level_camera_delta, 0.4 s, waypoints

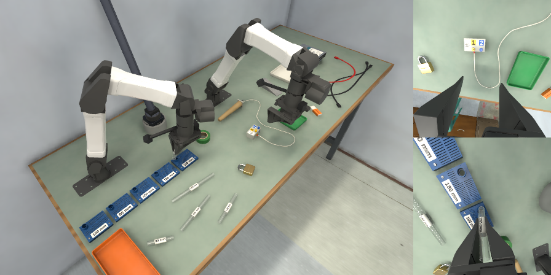R -134 731 613, -8 99 10, -54 -13 83, 13. L 247 676 735, -6 100 0, 73 4 68, 75. Camera 797, -2 73 68, 100 3 0

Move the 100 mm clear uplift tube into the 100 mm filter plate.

R506502501500499495490 L500500500
